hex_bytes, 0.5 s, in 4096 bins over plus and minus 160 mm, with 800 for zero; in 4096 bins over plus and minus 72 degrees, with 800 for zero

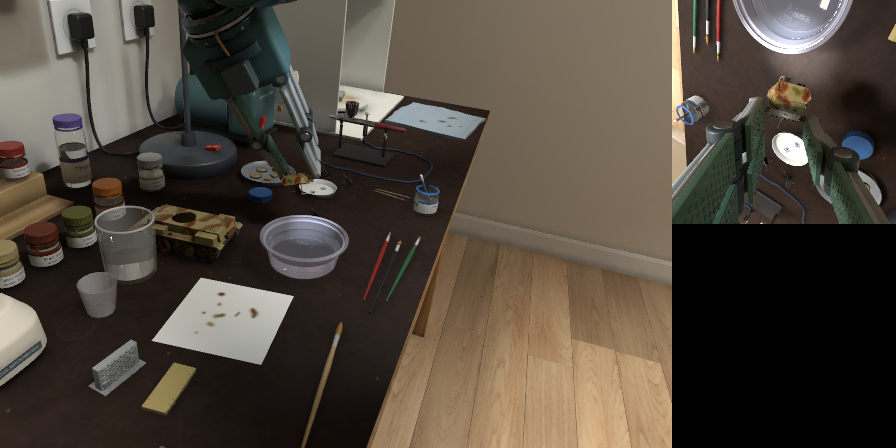R -34 288 702, 42 88 24, -91 42 6, 37. Camera 389, 4 48 87, 100 -8 0

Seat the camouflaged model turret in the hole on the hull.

889B7951A754657905C96
